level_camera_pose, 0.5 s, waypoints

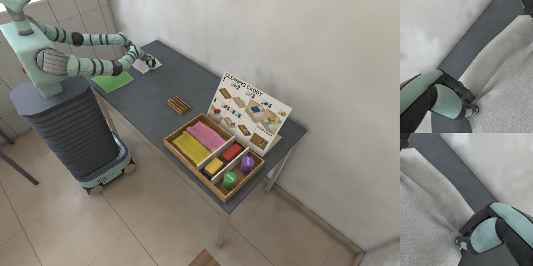R -360 1043 1464, 0 100 0, 74 0 67, 1, tips 14 31 103, 16 47 104, 4 43 104. L -475 1042 1594, 0 100 0, -74 0 -67, 3, tips 13 -29 105, 18 -45 105, 5 -44 106. Base. Camera 1858, 0 78 62, 100 0 0
R410761616500600500574500567001t500500500i500500500m500500500 L381760648500600500426500433003t500500500i500500500m500500500 B500500500

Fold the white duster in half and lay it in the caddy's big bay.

R410757616500600500575500567000t503526488i501483492m500492496 L381757649500600500426500433000t504469485i498519490m499512493
